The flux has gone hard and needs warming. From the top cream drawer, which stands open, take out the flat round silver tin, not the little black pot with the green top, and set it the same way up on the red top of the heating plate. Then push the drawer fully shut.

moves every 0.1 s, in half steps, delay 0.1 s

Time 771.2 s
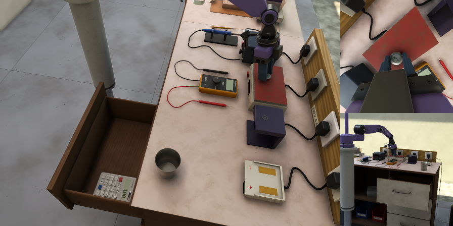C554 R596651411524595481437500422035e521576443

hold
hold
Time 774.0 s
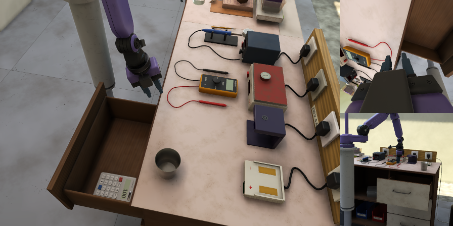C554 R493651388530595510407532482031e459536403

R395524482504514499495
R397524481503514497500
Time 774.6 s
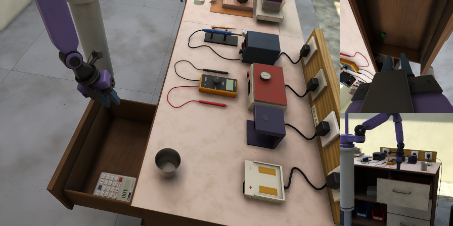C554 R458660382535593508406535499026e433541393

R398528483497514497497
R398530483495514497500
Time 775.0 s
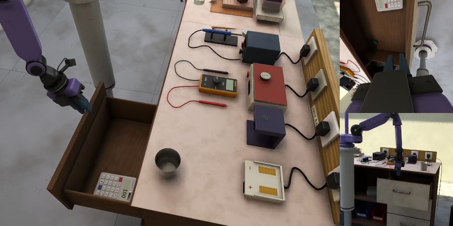C554 R435666378538592502408538508019e412547390

R400536485494512496496e408536488
R412552483494512496500e418552483
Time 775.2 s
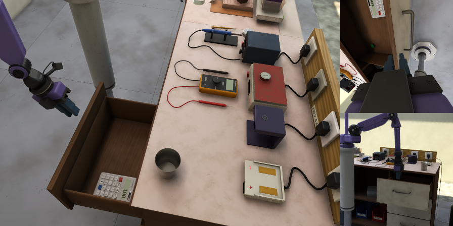C554 R424670377540592499409540511019e401551390

R432570485496510495500e434572484
R465588489497506497500
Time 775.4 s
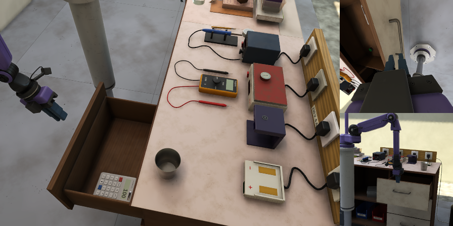C554 R414675375542591495411542514015e391557388

R495598491
R511588494
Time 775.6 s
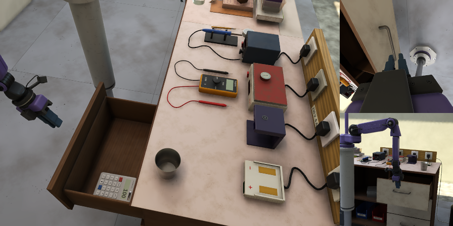C554 R409685374544590493412544516015e386567387

R517572494
R515552495
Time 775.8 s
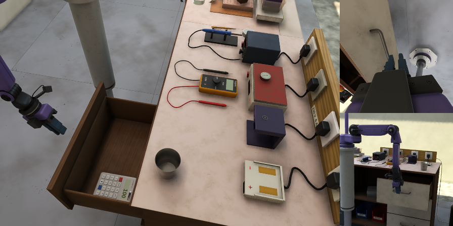C554 R410695373544590493412544516015e387577385

R510532499
R504514499500502500500
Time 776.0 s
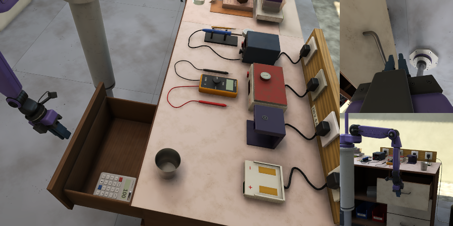C554 R412702373543590493412544516015e389583385

R502504499
R500500500
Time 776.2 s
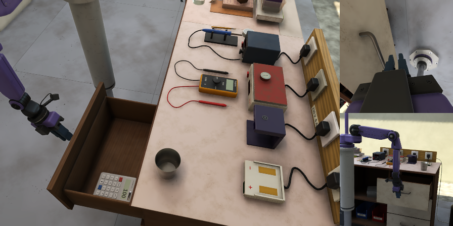C554 R413704373543590492412544516015e389585385

hold
hold
R510500499
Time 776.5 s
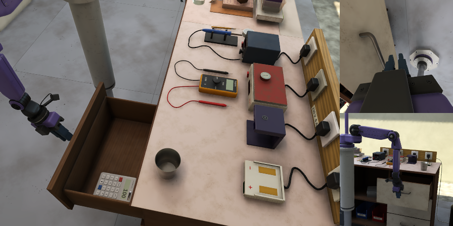C554 R413704373543590492412544517015e389585385

R522500495
R534500493
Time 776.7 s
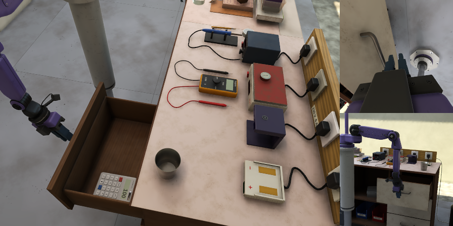C554 R414704372543590492412544517015e390585385

R542498493
R554498491
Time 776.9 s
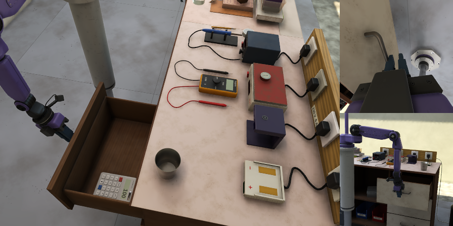C554 R418704372543590492412544517013e394585384

R573498486
R585498484
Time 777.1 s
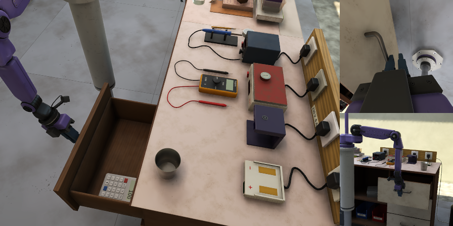C554 R424704370543590492412544517014e399585383

R592498484
R594498484
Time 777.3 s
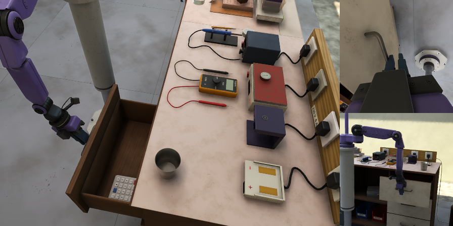C554 R434704369543590492412544517014e407585381

R594498484500500500500
R594498484
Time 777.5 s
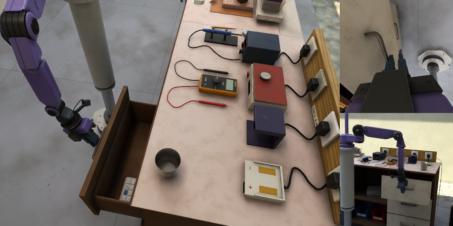C554 R444704367543590492412544517014e417586381

R592498484
R590498485
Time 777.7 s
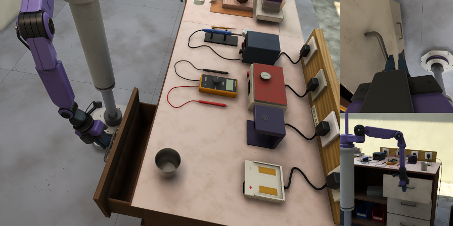C554 R455704365543590492411543517014e426586381

R587498484
R580498486
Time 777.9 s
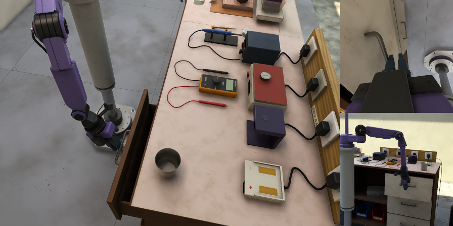C554 R465704363542590492411543517014e434586381

R570498488
R558498489
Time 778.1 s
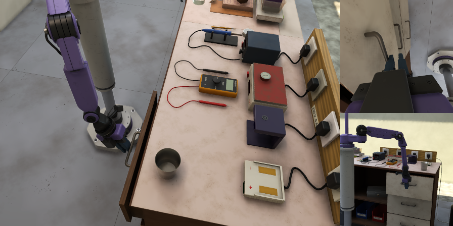C554 R473704361543590492411543517014e441587382

R546498491
R532498494
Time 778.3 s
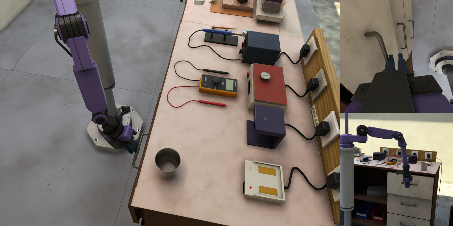C554 R479704360543590492411543517014e447588383

R523498494
R516498497
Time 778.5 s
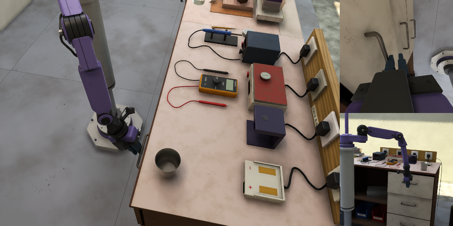C554 R483704360543590492411543517014e449588384

R509498497
R508498497
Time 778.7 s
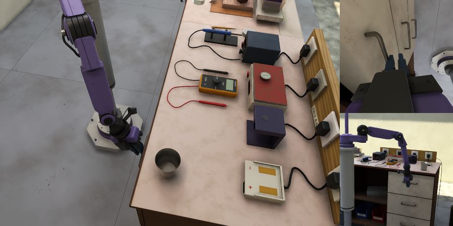C554 R484704359543590492411543517014e451589384

R508498497
R508498497
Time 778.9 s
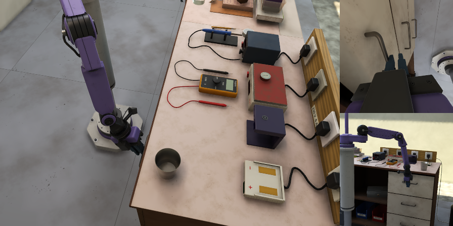C554 R484704359543590492411543517013e451589384

hold
hold
R496494499
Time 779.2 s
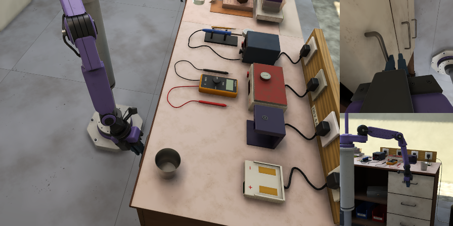C554 R484704359542590492411543517013e451589384

R482488502499500498516
R456480508
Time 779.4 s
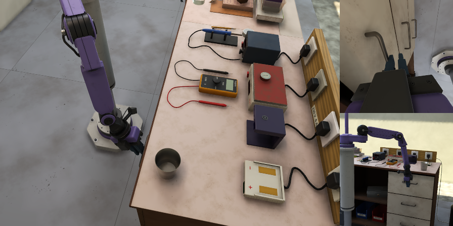C554 R484703359543590492411544516015e451588384

R437476512500500500540
R428474513500500500538
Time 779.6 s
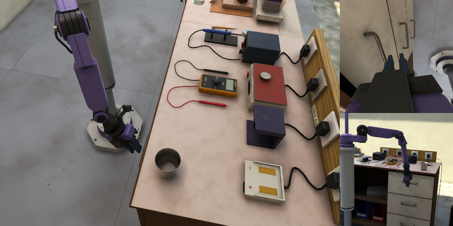C554 R478700360543590492412544516034e447585383

R428474513500500500524
R439478512
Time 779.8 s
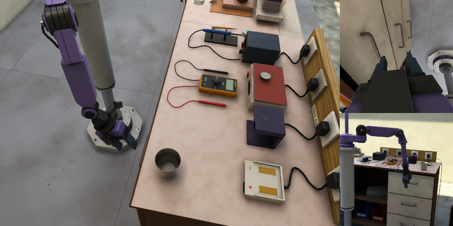C554 R470697362543590492412544516070e441582382

R453482509500500500506
R466488507
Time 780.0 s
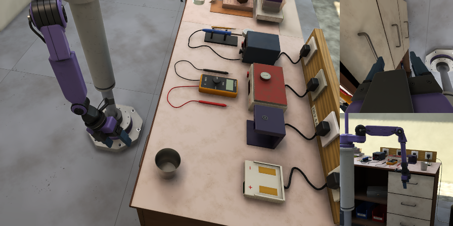C554 R464695363543590492412544516080e436578382

R480492504
R491498503
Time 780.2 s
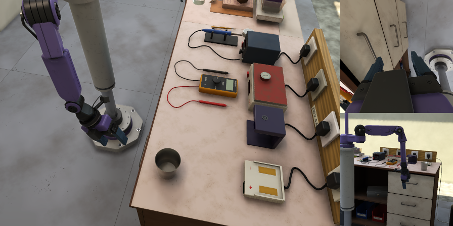C554 R460694364543590491412544516080e433577381

hold
hold
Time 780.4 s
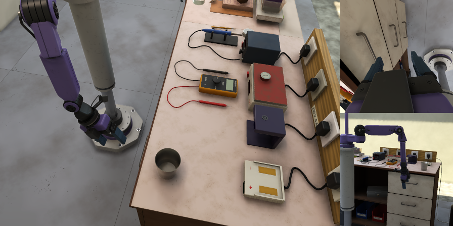C554 R460694364543590492412544516080e432576381

hold
hold
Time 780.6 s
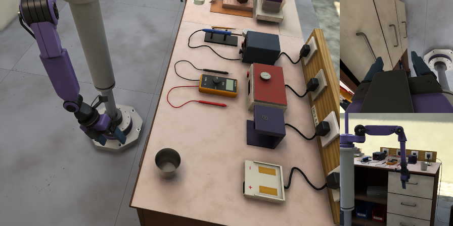C554 R460694364543590492412544516080e432576381

hold
hold
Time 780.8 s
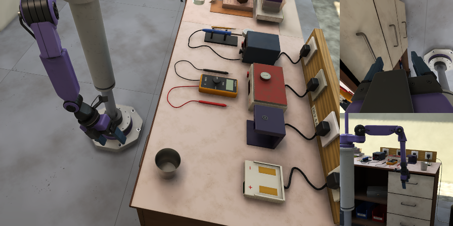C554 R460694364543590492412544516080e432576381

hold
hold
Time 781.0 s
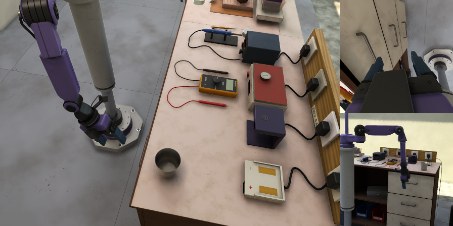C554 R460694364543590492412544516080e432576381

hold
hold
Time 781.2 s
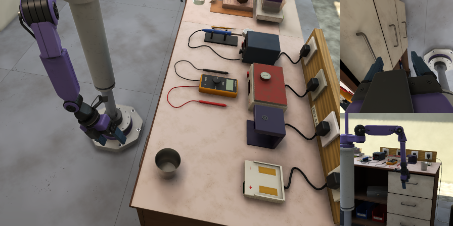C554 R460694364543590492412544516080e432576381

done
